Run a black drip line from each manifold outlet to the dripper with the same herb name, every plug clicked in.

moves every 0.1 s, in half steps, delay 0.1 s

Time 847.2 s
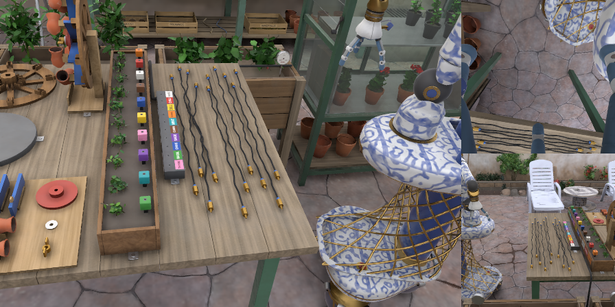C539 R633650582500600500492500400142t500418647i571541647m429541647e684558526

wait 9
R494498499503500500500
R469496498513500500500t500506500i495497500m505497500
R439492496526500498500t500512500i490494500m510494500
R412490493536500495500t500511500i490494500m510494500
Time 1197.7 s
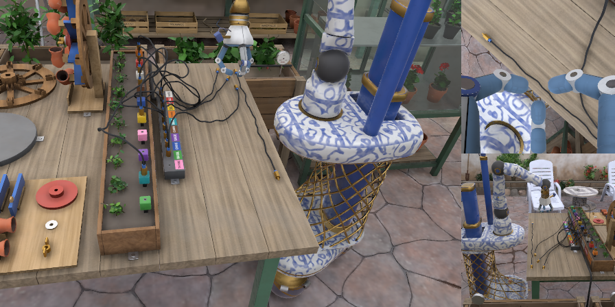C539 R521646528507592460474540588027t500479633i519510632m482511632e591561567

R502498519
hold
hold
hold
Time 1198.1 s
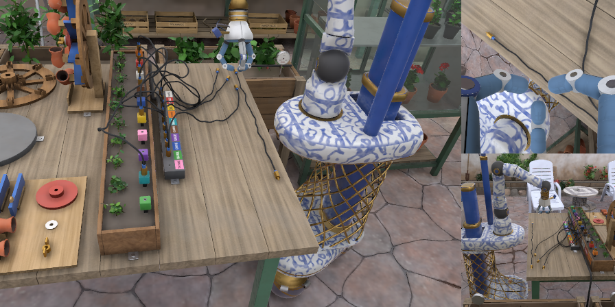C539 R522645532510590458480543588027t500479633i519510632m482511632e591561568

hold
hold
R498500501
hold
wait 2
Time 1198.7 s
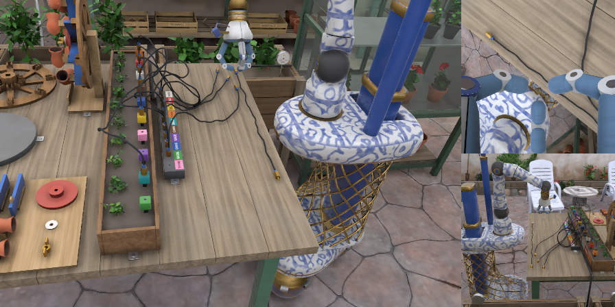C539 R521645532510591459480542588027t500479633i519510632m482511632e591561568

B500502500
B500509500
B500518500
B500527500
B500534500
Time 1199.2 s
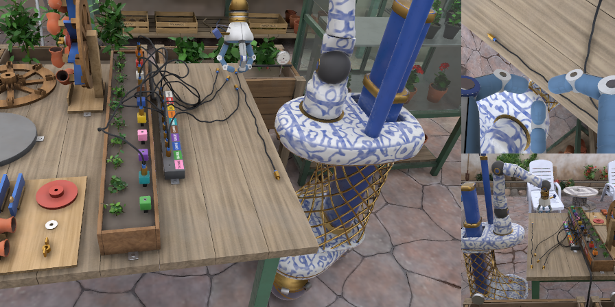C539 R522645528510590459480543588027t500479633i519510632m482511632e592561564

B500541500
B500545500
B500548499
B500549499
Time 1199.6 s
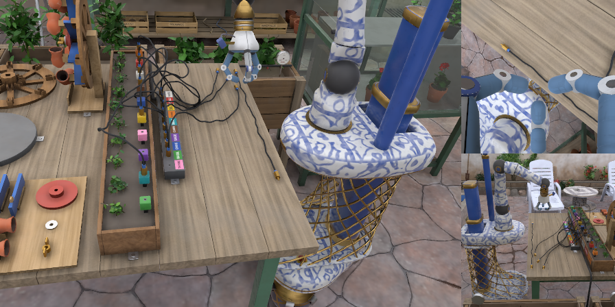C539 R526645511510591459480542588027t500479633i519510632m482511632e596561547

B499549500
B499546500
B500542500
R498500501 B500535500
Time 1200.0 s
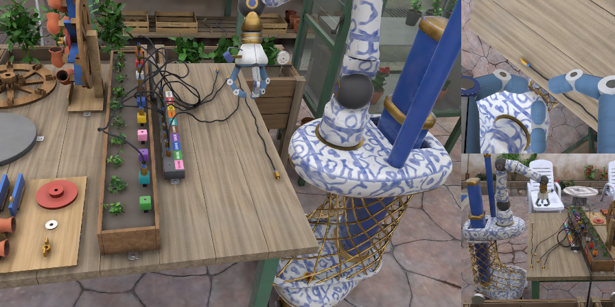C539 R531645490510591459480542588027t500479633i519510632m482511632e600561527

B500528500
B500520500
B500511500
hold
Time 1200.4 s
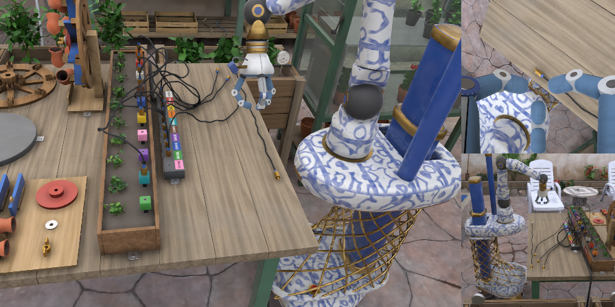C539 R533645478510591459481542588027t500479633i519510632m482511632e603561514

hold
hold
hold
R516530501497496500500
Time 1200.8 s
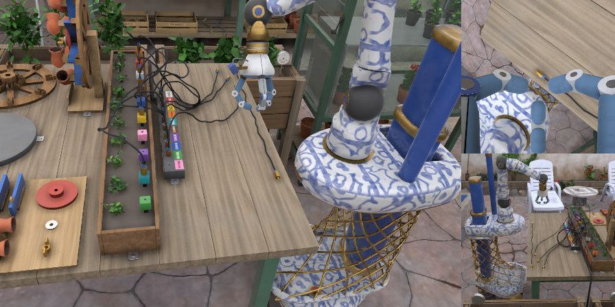C539 R533645477510591459481542588027t500479633i519510632m482511632e603561513

R532562503493492498500
R544584505490488497500
R551598504489486496500
R554606505489486496500
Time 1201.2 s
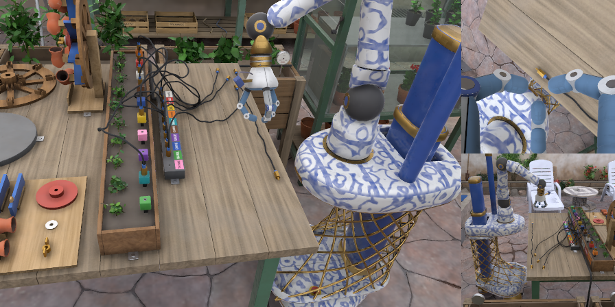C539 R539657478513588455476547585027t500479633i519510632m482511632e601563519

R551606504490486497500
R544600499490486497500
R534590495490488497500
R521574492494492499500
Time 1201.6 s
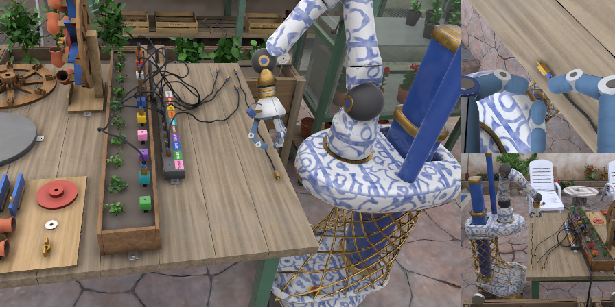C539 R551680478522583449469555577027t500479633i519510632m482511632e590572535

R511556492497494500500
R505532494497496500500
hold
hold
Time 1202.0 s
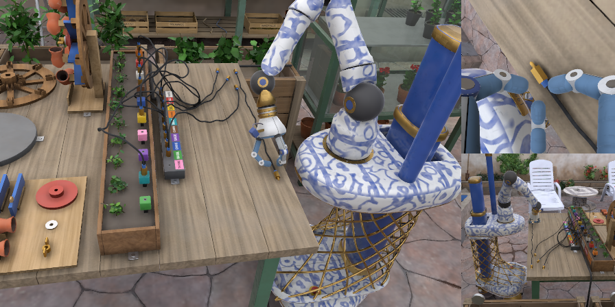C539 R554693476526580446466560573027t500479633i519510632m482511632e580581543

hold
R500504497501508502500
R502508493501516502500
R507512490502520499500
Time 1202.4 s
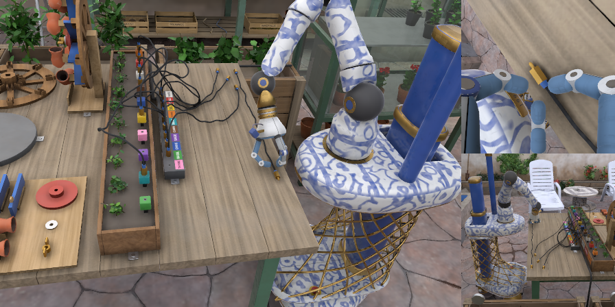C539 R554694476524581446467559574027t500479633i519510632m482511632e580581543

R508514487500522500500
R504518489501518502500
R504520495501512502500
R502512496
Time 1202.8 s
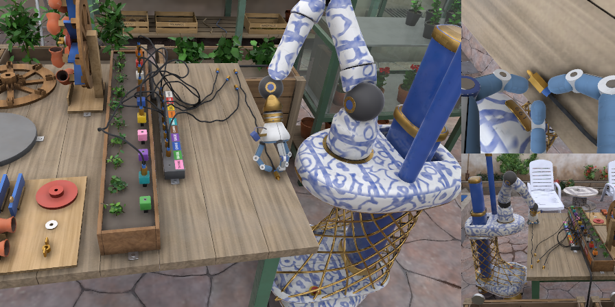C539 R555697473515581444479558578027t500479633i519510632m482511632e580581544

hold
hold
R500504500m500500501
R500506500
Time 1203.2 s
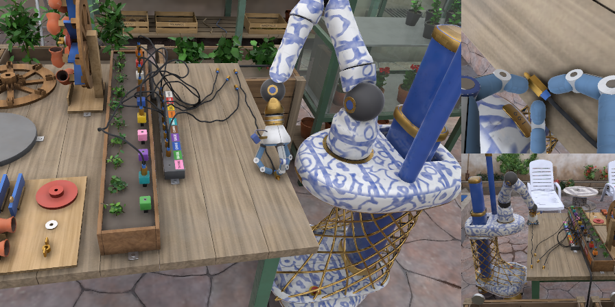C539 R555698473514581444480558579026t500479633i519510632m482511632e579582544

hold
Rm500501501
Ri499502501
Rm500502501
